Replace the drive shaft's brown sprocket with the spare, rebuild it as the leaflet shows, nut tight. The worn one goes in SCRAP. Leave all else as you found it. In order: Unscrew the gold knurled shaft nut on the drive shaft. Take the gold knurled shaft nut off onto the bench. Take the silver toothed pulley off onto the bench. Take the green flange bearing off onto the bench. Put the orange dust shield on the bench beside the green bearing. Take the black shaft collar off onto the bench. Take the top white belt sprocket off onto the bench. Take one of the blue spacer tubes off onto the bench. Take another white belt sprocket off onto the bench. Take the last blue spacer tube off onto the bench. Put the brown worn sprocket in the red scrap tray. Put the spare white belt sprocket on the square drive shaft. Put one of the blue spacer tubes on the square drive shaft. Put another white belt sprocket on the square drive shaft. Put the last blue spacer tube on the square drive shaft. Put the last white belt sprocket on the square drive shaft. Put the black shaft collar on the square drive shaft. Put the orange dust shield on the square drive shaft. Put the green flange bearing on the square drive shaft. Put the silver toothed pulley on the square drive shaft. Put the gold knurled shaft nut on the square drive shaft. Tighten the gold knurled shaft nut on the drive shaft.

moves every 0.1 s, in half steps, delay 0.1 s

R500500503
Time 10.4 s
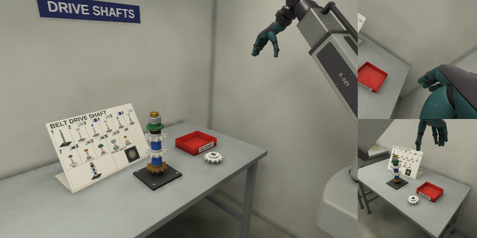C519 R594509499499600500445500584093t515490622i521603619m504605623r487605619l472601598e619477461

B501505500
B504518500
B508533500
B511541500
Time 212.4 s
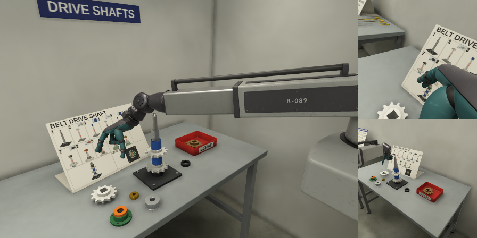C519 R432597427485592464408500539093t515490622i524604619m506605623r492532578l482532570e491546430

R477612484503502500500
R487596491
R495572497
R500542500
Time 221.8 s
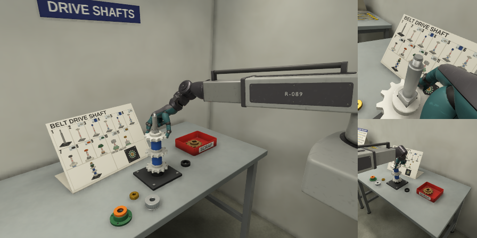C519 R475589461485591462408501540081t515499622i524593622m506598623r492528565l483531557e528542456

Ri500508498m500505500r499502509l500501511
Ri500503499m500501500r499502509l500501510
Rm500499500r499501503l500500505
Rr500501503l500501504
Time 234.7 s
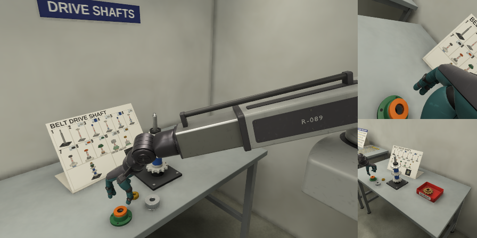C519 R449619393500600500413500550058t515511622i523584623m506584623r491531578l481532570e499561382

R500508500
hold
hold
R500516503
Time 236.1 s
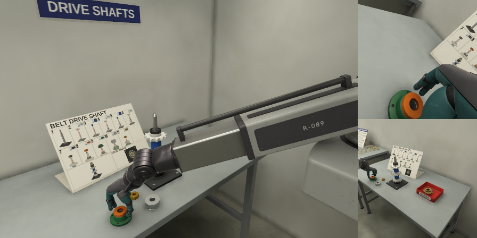C519 R449629393500600500413500550053t515514622i523583623m506581623r491531578l481532570e498571381

Ri500498500m500495500
Rm500495500
Rt500501500i500498500m500495500
Rt500502500m500495500
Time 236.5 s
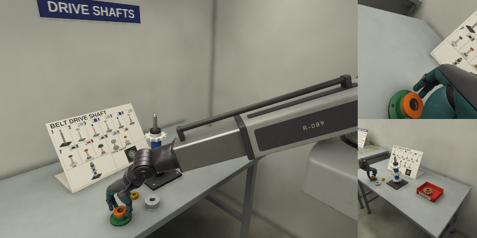C519 R449629393500600500413500550047t515516622i523581623m506575623r491531578l481532570e498571381

Rt500502500i500498500m500495500
Rt500503500m500495500
Rt499499500m500499500
hold
Ri500498500
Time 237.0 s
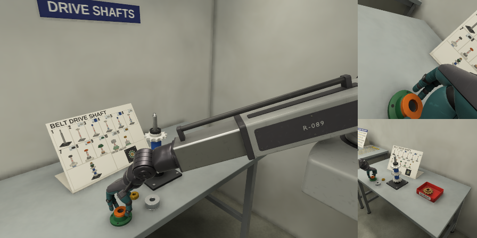C519 R449629393500600500413500550044t515516622i523579623m506572623r491531578l481532570e498571381

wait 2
Ri500498500
Ri500494500
Ri500492500
Ri500492500
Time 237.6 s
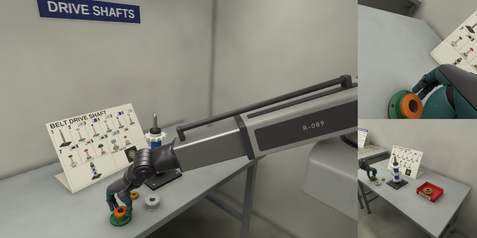C519 R449629393500600500413500550043t515516622i523576623m506572623r491531578l481532570e498571381

Ri500492500
Rt500502500
Rt501511499i500494499m500495499r500499498l501500499
Rt502521496i499491498m500491497r500499496l502499496
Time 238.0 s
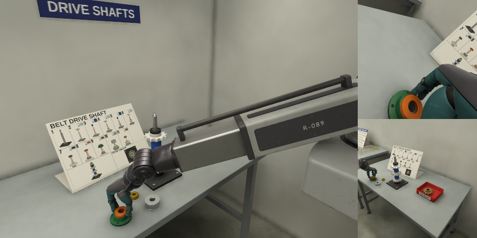C519 R449629393500600500413500550040t514515622i524569624m506572623r491531578l481532570e498571381

Rt503527493i498488497m499488496
R502498501t503524494i498486497m499488496r500499496l502500496
R502478501t503524493i498484496m499486495r500499496l502500496
R502452504m500486496r500499496l501500496
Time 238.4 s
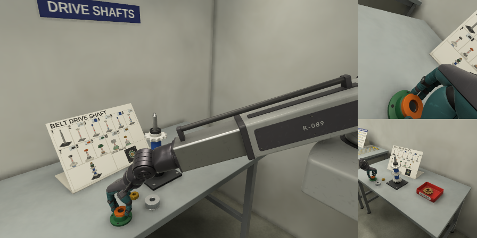C519 R449629393500600500413500550036t514519622i524569623m506571623r491530575l483531566e498571381

R506420516r500499496l501499496
R511398530t503525493i498485497m500488497r500499496l500499496
R517388549r500499496l501500496
R524390563r500499496
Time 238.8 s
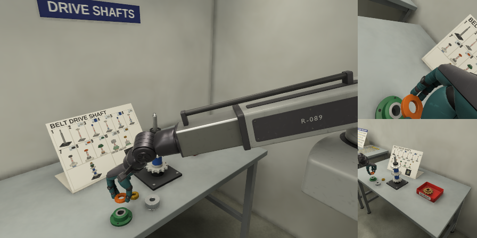C519 R450614395500600500413500550036t515518622i524568623m506569623r491529570l483531561e500558384

R528396574m500488496r500500496l500500498
R531400581r500500496l500500499
R532404586
R534408590
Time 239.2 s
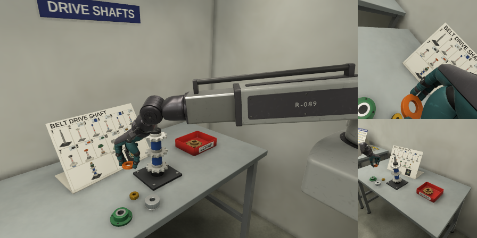C519 R455591410500600500413500549036t515518622i525568623m507569623r492529566l483531557e506538396

R534414593r500500497
R535418596
R537422600
R537426603
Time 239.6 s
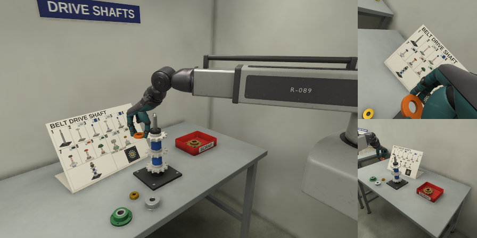C519 R463572429500600500413500549036t515518622i525568623m507569623r492528565l483531556e513523411

R537436603501502498500
R536452594
R528478574
R519502550500500500500
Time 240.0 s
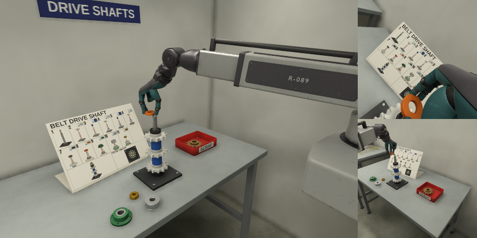C519 R471558450500600500413500550036t515518622i525568623m507569623r492528565l483531556e519511429

R510510524
hold
Rt504526493
hold
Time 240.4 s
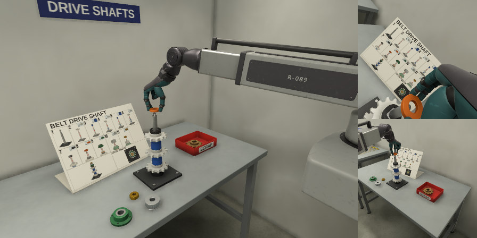C519 R473559457500600500413500550036t515518622i525568623m507569623r492528565l483531556e521512434

R500500503
R497510505
R495522507
R497526505
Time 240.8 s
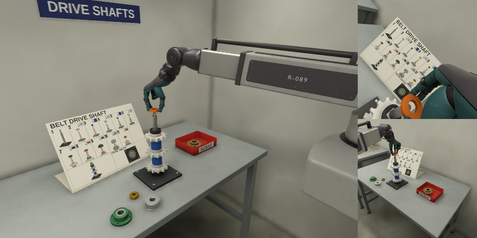C519 R473560457500600500413500550036t516518622i525568623m507569623r492528565l483531556e520512434

R500524503
R502522501
R502518501
R502512501
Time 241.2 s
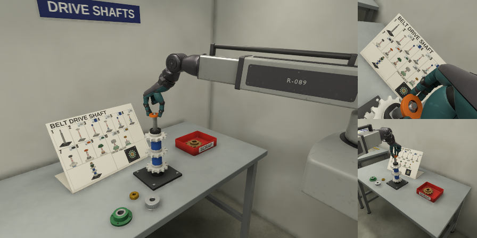C519 R472565457500600500413500550036t516518622i525568623m507569623r492528565l483531556e520517434

hold
R500500503
hold
R500502503
R502520501
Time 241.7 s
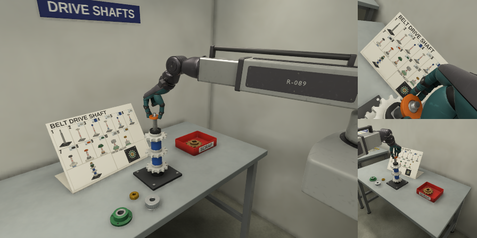C519 R472567457500600500413500550036t516518622i525568623m507569623r492528565l483531556e520518434

R502538501
R500546503
R500544503
R500536503
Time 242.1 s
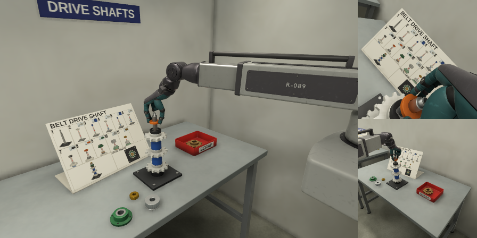C519 R472573457500600500413500550036t516518622i525568623m507569623r492528565l483531556e520524434

R502528501
R502516501
hold
hold
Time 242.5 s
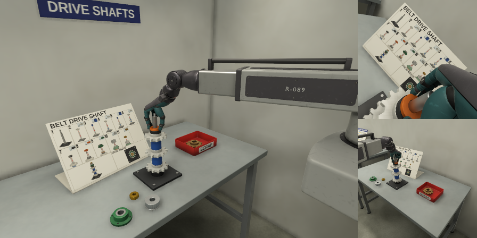C519 R472579457500600500413500550036t516518622i525568623m507569623r492528565l483531556e520529434

Rt501513497i498492498m500494498r500500499
Rt500499500i500499500m500499500r500500499l500500499
Ri500501500m500501500r499500500l500500499
Rm500501500r499500500l500500501
Rt501500500i500501500m500501500r500501500l500500501
Ri500501500m500501500r501500500
Rt500496500i500505500m500505500l500500501
Rt499493499i499512499m500511499r500500505l500499505
Rt499491499i499514499m500512499r500500506l500500509
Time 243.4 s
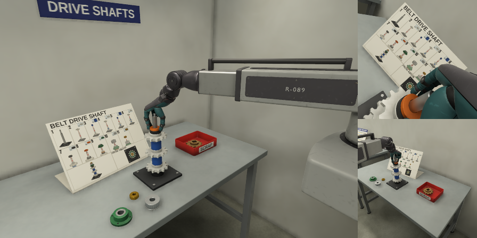C519 R472579457500600500413500550042t516514622i525571624m507572623r492528565l483531556e520529434

R500498503t499495500r499502509l500500506
Rt500500501i500504500l500502508
Rt500503500r499502505
Rt500503500r500501503l500501503
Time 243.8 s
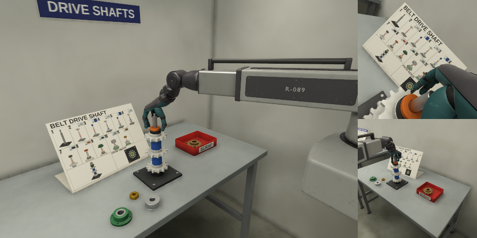C519 R472579457500600500413500550062t515507622i524585623m507584622r491530574l482531564e520529434

Rt500503499r500501502l500501502
Rt500502500l500501502
Rt500501500
Rl500500502
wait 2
R500478503t500497500i500503500m499503500l500500501
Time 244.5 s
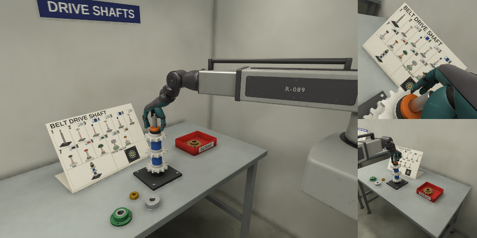C519 R472579457500600500413500550058t515511622i524584623m507584622r491531578l482532570e520529434

R500456500
R497434493
R494428481
R486448458
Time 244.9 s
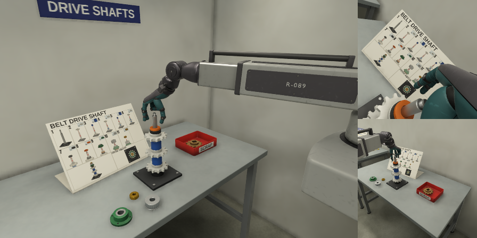C519 R472569456500600500413500550063t515509622i524587623m506587622r491531578l482532570e520522434

R476482437
R469520419
R466548410
R467566408
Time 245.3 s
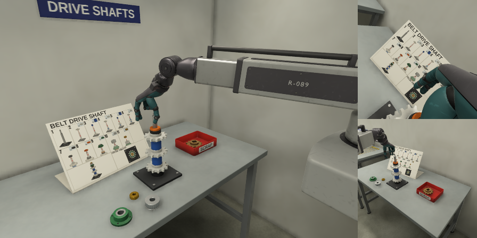C519 R466568441500600500413500550064t515508622i524587623m506587622r491531578l482532570e516518423

R468576411
R470582415
R472586419
R472588422
